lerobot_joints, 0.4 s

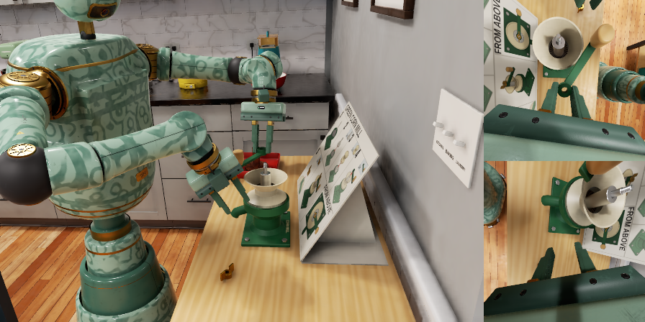R joints 80 51 -82 115 -132 76 -79, 489 -150 138, 33 32 -89, 75 49 45, 40. L joints 85 28 -74 94 -123 101 -55, 497 53 191, 2 -32 -95, -100 -3 -1, 24. Torso joints 366. Base. Camera 770 -879 567, -31 87 -39, 95 31 -5
{"right_j1.pos": 79.8, "right_j2.pos": 50.5, "right_j3.pos": -82.5, "right_j4.pos": 115.1, "right_j5.pos": -131.9, "right_j6.pos": 75.6, "right_j7.pos": -79.4, "right_grip.pos": 36, "left_j1.pos": 84.6, "left_j2.pos": 27.5, "left_j3.pos": -74.2, "left_j4.pos": 93.5, "left_j5.pos": -123.2, "left_j6.pos": 100.8, "left_j7.pos": -55.5, "left_grip.pos": 22, "t1.pos": 366.1, "forward.pos": 0.0, "left.pos": 0.0, "turn_left.pos": 0.0}

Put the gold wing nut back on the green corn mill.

{"right_j1.pos": 82.1, "right_j2.pos": 48.7, "right_j3.pos": -86.1, "right_j4.pos": 108.1, "right_j5.pos": -131.2, "right_j6.pos": 86.5, "right_j7.pos": -76.0, "right_grip.pos": 36, "left_j1.pos": 87.3, "left_j2.pos": 19.6, "left_j3.pos": -73.3, "left_j4.pos": 89.7, "left_j5.pos": -129.2, "left_j6.pos": 102.2, "left_j7.pos": -35.8, "left_grip.pos": 13, "t1.pos": 366.2, "forward.pos": 0.0, "left.pos": -0.1, "turn_left.pos": 0.0}
